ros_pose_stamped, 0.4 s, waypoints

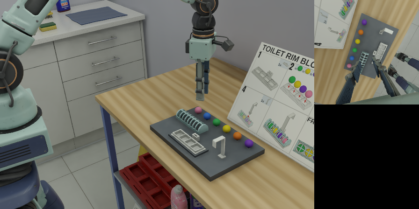R 589 -50 181, -1 0 -100, -75 -66 1, 40. Base. Camera 53 -860 693, 36 79 -50, 89 -45 -7
pose: {position: {x: 0.5894, y: -0.0502, z: 0.1812}, orientation: {x: 0.911, y: -0.412, z: -0.007, w: 0.002}}
gripper: {position: 0.0401}
base: {forward: 0.0000, left: 0.0000, turn_left: 0.000}

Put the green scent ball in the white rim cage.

pose: {position: {x: 0.6546, y: -0.0400, z: 0.1066}, orientation: {x: 0.782, y: -0.623, z: -0.003, w: -0.004}}
